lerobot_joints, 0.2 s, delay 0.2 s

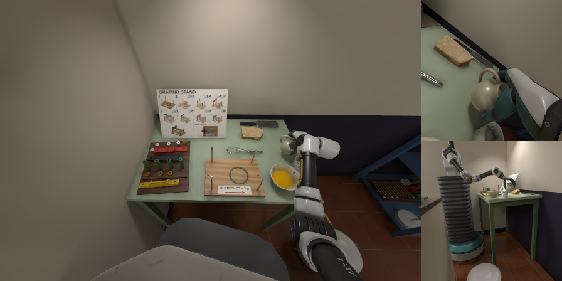R joints 29 10 79 20 -59 -14, 638 -281 960, 23 3 -97, 96 17 24, 80, tips 15 0 124, 21 94 125, 4 96 125, -12 90 121, -27 92 108. Torso joints 449. Base. Head 14 49. Camera 69 15 1548, 64 17 -75, 25 -97 0
{"j1.pos": 29.3, "j2.pos": 10.3, "j3.pos": 78.8, "j4.pos": 19.9, "j5.pos": -58.5, "j6.pos": -13.7, "grip.pos": 84, "thumb_x.pos": 15.2, "thumb_y.pos": -0.4, "thumb_z.pos": 124.2, "index_x.pos": 21.5, "index_y.pos": 94.0, "index_z.pos": 125.3, "middle_x.pos": 4.2, "middle_y.pos": 95.7, "middle_z.pos": 125.1, "ring_x.pos": -12.2, "ring_y.pos": 90.4, "ring_z.pos": 121.4, "little_x.pos": -27.3, "little_y.pos": 91.7, "little_z.pos": 108.3, "t1.pos": 448.5, "forward.pos": 0.0, "left.pos": 0.0, "turn_left.pos": 0.0, "pan.pos": 14.3, "tilt.pos": 48.8}

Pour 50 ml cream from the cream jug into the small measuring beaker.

{"j1.pos": 37.7, "j2.pos": 4.0, "j3.pos": 65.6, "j4.pos": 7.3, "j5.pos": -60.4, "j6.pos": -26.7, "grip.pos": 69, "thumb_x.pos": 17.0, "thumb_y.pos": 42.6, "thumb_z.pos": 119.2, "index_x.pos": 20.3, "index_y.pos": 71.0, "index_z.pos": 125.2, "middle_x.pos": 5.5, "middle_y.pos": 82.8, "middle_z.pos": 125.1, "ring_x.pos": -12.4, "ring_y.pos": 85.3, "ring_z.pos": 121.6, "little_x.pos": -27.1, "little_y.pos": 91.7, "little_z.pos": 108.5, "t1.pos": 448.6, "forward.pos": 0.1, "left.pos": -0.1, "turn_left.pos": 0.0, "pan.pos": 14.3, "tilt.pos": 48.8}
